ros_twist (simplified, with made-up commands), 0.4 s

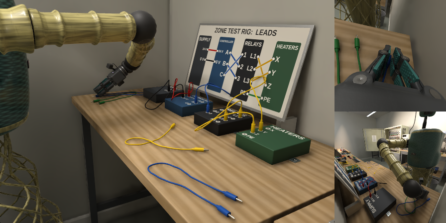R 516 319 880, -79 6 -61, 8 100 0, 11. Base. Camera 194 -1133 1230, 42 86 -30, 90 -44 0

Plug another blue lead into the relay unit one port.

twist: {linear: {x: -0.002, y: 0.001, z: 0.050}, angular: {x: 0.00, y: -0.03, z: 0.01}}
gripper: {position: 0.005}
cmd_vel: {linear: {x: 0.000, y: 0.000}, angular: {z: 0.000}}
